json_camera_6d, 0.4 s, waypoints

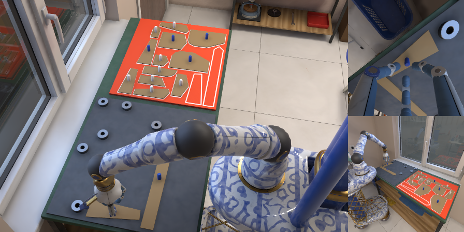R -211 303 1235, 0 62 78, -23 -76 61, 30, tips 0 -23 146, 20 11 146, -20 11 147. Base. Camera 1233, 0 -62 -78
{"arm": {"position": [-0.211, 0.303, 1.235], "rotation": [-0.974, 0.179, -0.139, -0.226, -0.763, 0.605], "gripper": 0.030, "thumb": [0.000, -0.023, 0.146], "index": [0.020, 0.011, 0.146], "middle": [-0.020, 0.011, 0.147]}, "base": [0.000, 0.000, 0.000]}

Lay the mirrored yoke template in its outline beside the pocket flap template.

{"arm": {"position": [-0.212, 0.318, 1.257], "rotation": [-0.974, 0.179, -0.139, -0.227, -0.763, 0.605], "gripper": 0.020, "thumb": [0.000, -0.019, 0.146], "index": [0.016, 0.009, 0.146], "middle": [-0.015, 0.008, 0.147]}, "base": [0.000, 0.000, 0.000]}
